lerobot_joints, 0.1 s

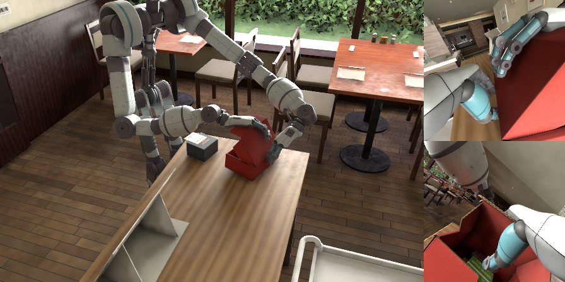R joints 24 15 -31 105 -2 -37 19, 721 20 130, 58 19 -79, 72 33 61, 91, tips 21 3 153, 30 116 154, 6 113 155. L joints 69 14 -56 34 107 -74 -70, 804 30 68, -25 -29 -92, -24 94 -23, 40, tips 19 -28 152, 28 -89 155, 5 -89 155. Torso joints 555. Base. Camera 1636 -1202 1111, -59 59 -54, 71 70 -1
{"right_j1.pos": 24.2, "right_j2.pos": 14.6, "right_j3.pos": -30.7, "right_j4.pos": 105.3, "right_j5.pos": -1.6, "right_j6.pos": -37.1, "right_j7.pos": 18.8, "right_grip.pos": 76, "right_thumb_x.pos": 21.3, "right_thumb_y.pos": 3.3, "right_thumb_z.pos": 153.3, "right_index_x.pos": 30.3, "right_index_y.pos": 115.9, "right_index_z.pos": 154.2, "right_middle_x.pos": 5.6, "right_middle_y.pos": 113.5, "right_middle_z.pos": 154.5, "left_j1.pos": 69.4, "left_j2.pos": 13.6, "left_j3.pos": -55.7, "left_j4.pos": 34.5, "left_j5.pos": 107.3, "left_j6.pos": -74.4, "left_j7.pos": -69.5, "left_grip.pos": 34, "left_thumb_x.pos": 19.0, "left_thumb_y.pos": -28.2, "left_thumb_z.pos": 152.4, "left_index_x.pos": 28.1, "left_index_y.pos": -88.6, "left_index_z.pos": 155.0, "left_middle_x.pos": 5.4, "left_middle_y.pos": -88.5, "left_middle_z.pos": 154.5, "t1.pos": 554.7, "forward.pos": 0.0, "left.pos": 0.0, "turn_left.pos": 0.0}

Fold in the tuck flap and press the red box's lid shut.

{"right_j1.pos": 24.2, "right_j2.pos": 13.5, "right_j3.pos": -30.1, "right_j4.pos": 102.8, "right_j5.pos": -4.0, "right_j6.pos": -33.6, "right_j7.pos": 18.6, "right_grip.pos": 75, "right_thumb_x.pos": 21.3, "right_thumb_y.pos": 2.3, "right_thumb_z.pos": 153.3, "right_index_x.pos": 29.3, "right_index_y.pos": 111.9, "right_index_z.pos": 155.2, "right_middle_x.pos": 5.6, "right_middle_y.pos": 113.7, "right_middle_z.pos": 154.5, "left_j1.pos": 69.6, "left_j2.pos": 13.6, "left_j3.pos": -55.8, "left_j4.pos": 35.0, "left_j5.pos": 107.3, "left_j6.pos": -74.7, "left_j7.pos": -69.4, "left_grip.pos": 34, "left_thumb_x.pos": 24.0, "left_thumb_y.pos": -28.2, "left_thumb_z.pos": 153.4, "left_index_x.pos": 29.7, "left_index_y.pos": -87.7, "left_index_z.pos": 155.0, "left_middle_x.pos": 5.5, "left_middle_y.pos": -88.7, "left_middle_z.pos": 154.6, "t1.pos": 553.1, "forward.pos": -0.1, "left.pos": 0.0, "turn_left.pos": 0.0}
